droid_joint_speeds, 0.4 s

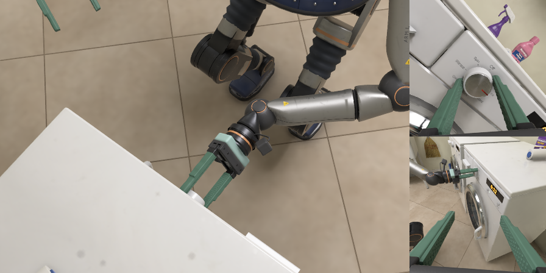R joints 27 47 -2 97 -78 82 -47, 486 -245 901, 33 82 -46, 92 -39 -5, 80. L joints 35 30 -66 88 -54 -52 -26, 621 155 777, 100 0 2, -1 -63 78, 51. Torso joints 219. Camera 866 405 1878, -30 -26 -92, -60 80 -3

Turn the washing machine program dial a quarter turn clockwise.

[0.00, 0.00, 0.00, 0.01, 0.00, 0.00, 0.00, 0.00, 0.00, 0.00, 0.00, 0.01, 0.01, -0.01, -0.02, 0.12, 0.000]
